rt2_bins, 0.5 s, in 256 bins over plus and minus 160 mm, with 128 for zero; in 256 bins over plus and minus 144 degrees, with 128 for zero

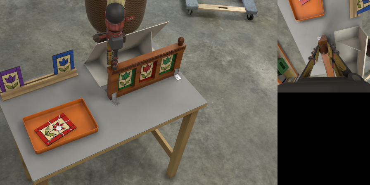R 634 -330 239, 2 0 -100, -99 15 -2, 29. Base. Camera 1642 -870 1354, -54 38 -75, 48 87 9

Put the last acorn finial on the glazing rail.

0 128 128 128 129 129 71 255 128 128 128
